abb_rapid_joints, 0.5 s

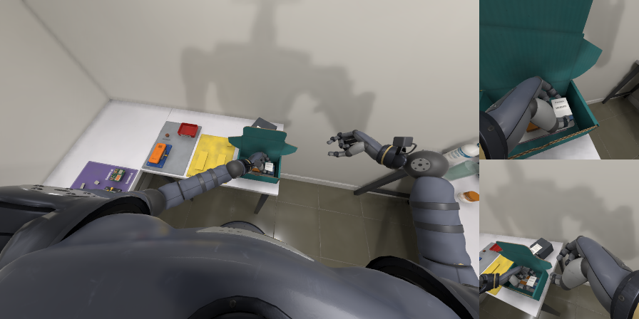R joints -3 42 5 115 74 -61 24, 472 -239 289, -2 71 -71, 100 3 0, 18, tips 15 24 124, 16 70 125, 6 44 75, -10 40 66, -22 39 60. L joints 13 18 -54 83 8 -23 75, 468 -55 57, 1 -71 -71, -100 -2 0, 25, tips 15 -18 124, 15 -72 125, 7 -45 63, -10 -43 56, -22 -41 51. Torso joints 877. Base. Head 12 62. Camera 113 13 767, 45 10 -89, 21 -98 0
T_ROB_R: MoveAbsJ [-2.8,41.8,5.0,114.8,74.5,-60.7,24.4], vmax, fine, tool0;
T_ROB_R: g_MoveTo 17.7;
T_ROB_R: Set_thumb [15.1,24.0,124.0];
T_ROB_R: Set_index [15.7,69.8,124.9];
T_ROB_R: Set_middle [6.1,43.7,74.6];
T_ROB_R: Set_ring [-10.1,40.1,65.6];
T_ROB_R: Set_little [-21.5,39.2,60.0];
T_ROB_L: MoveAbsJ [13.4,17.6,-53.8,83.5,8.4,-23.5,74.8], vmax, fine, tool0;
T_ROB_L: g_MoveTo 25.4;
T_ROB_L: Set_thumb [15.1,-18.2,124.0];
T_ROB_L: Set_index [15.0,-72.2,125.2];
T_ROB_L: Set_middle [6.5,-45.0,62.9];
T_ROB_L: Set_ring [-10.1,-43.3,55.9];
T_ROB_L: Set_little [-21.8,-41.4,51.3];
Set_torso [876.9];
Set_base [0.0,0.0,0.0];
Set_head [12.3,62.4];

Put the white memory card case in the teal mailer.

T_ROB_R: g_MoveTo 17.5;
T_ROB_R: Set_thumb [15.2,23.7,124.0];
T_ROB_R: Set_index [15.5,69.9,124.9];
T_ROB_R: Set_middle [6.0,43.8,74.1];
T_ROB_R: Set_ring [-10.1,40.2,65.4];
T_ROB_R: Set_little [-20.8,39.3,59.6];
T_ROB_L: MoveAbsJ [13.1,16.3,-53.8,79.6,7.8,-20.5,74.3], vmax, fine, tool0;
T_ROB_L: g_MoveTo 11.6;
T_ROB_L: Set_thumb [15.1,-19.2,124.0];
T_ROB_L: Set_index [14.9,-71.2,125.2];
T_ROB_L: Set_middle [6.5,-45.1,62.9];
T_ROB_L: Set_ring [-10.2,-43.6,55.6];
T_ROB_L: Set_little [-21.2,-40.8,51.0];
